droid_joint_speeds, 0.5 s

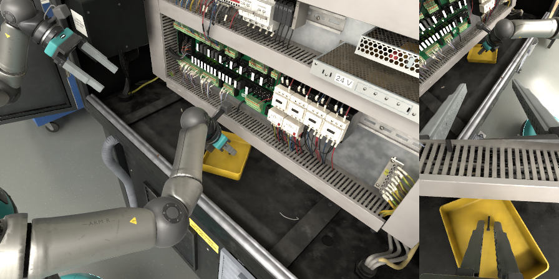R joints 66 21 -65 70 -142 71 48, 630 -100 25, 59 -1 -81, -4 -100 -1, 16. L joints 52 45 -8 125 -92 98 7, 398 131 267, 46 -60 -66, -79 -62 2, 80. Torso joints 156. Camera 130 -535 686, 50 53 -69, 73 -68 2

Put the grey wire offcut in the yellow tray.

[0.11, 0.07, 0.05, 0.11, -0.11, 0.41, 0.41, 0.50, 0.00, 0.00, 0.00, 0.00, 0.00, 0.00, 0.00, 0.00, 0.000]
